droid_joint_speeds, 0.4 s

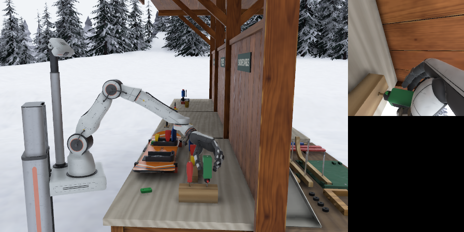R joints 20 27 95 -90 44 31, 653 -411 165, -26 -70 -66, 93 -36 1, 53, tips 14 27 177, 30 101 178, 6 102 178, -17 104 173, -38 106 155. Torso joints 451. Base. Camera 46 -1780 677, 30 94 -17, 95 -30 0

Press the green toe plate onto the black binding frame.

[-0.01, -0.01, 0.00, 0.01, 0.01, -0.02, 0.59, 0.008, 0.003, 0.000, 0.000, 0.000, 0.000, 0.000, 0.000, 0.000, 0.000, 0.000, 0.000, -0.003, -0.001, 0.000, 0.000, 0.000, 0.000, 0.000]
